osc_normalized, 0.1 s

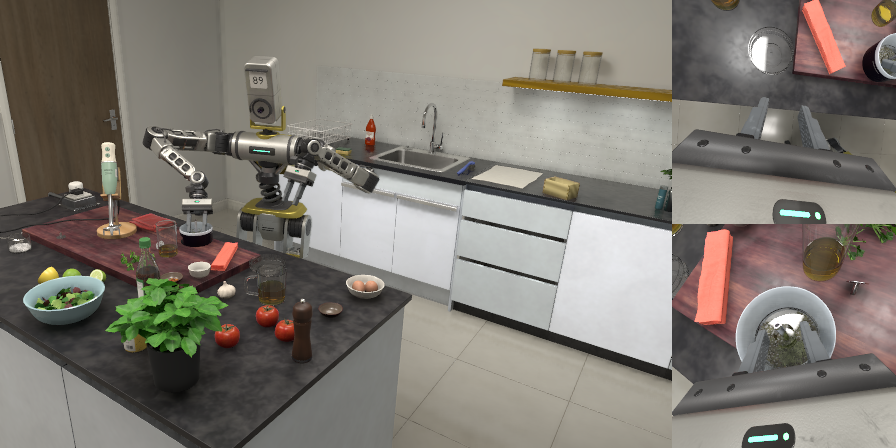R 514 -105 76, 64 24 -73, 34 -94 0, 44. L 454 247 215, 45 -22 -87, -43 -90 1, 42. Base. Camera 2198 851 831, -91 -22 -36, -25 97 3

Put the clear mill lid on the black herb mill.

[0.000, 0.000, 0.043, 0.000, 0.000, 0.000, 0.20, 0.015, -0.002, -0.018, 0.026, 0.009, -0.056, 0.29, 0.000, 0.000, 0.000]
